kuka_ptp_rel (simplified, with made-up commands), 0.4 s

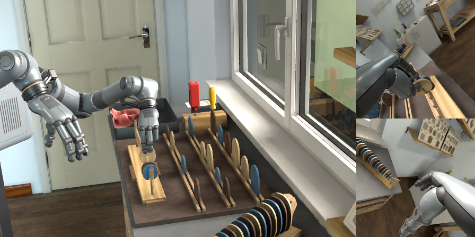R joints 80 61 -42 90 -111 92 -139, 605 -134 1208, 0 0 -100, 100 0 0, 96, tips 17 -13 122, 29 106 123, 6 107 125, -18 107 121. L joints -21 51 30 130 90 -78 -32, 417 369 976, 10 -12 -99, -69 71 -15, 0, tips 16 -39 123, 24 -55 124, 6 -54 124, -13 -42 56. Torso joints 661. Base. Camera 1608 -946 1727, -58 73 -34, 79 61 -5

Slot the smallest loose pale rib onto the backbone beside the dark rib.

L: PTP_REL {A1 -1.13, A2 -1.12, A3 -3.14, A4 -1.35, A5 -2.09, A6 2.67, A7 -2.72}
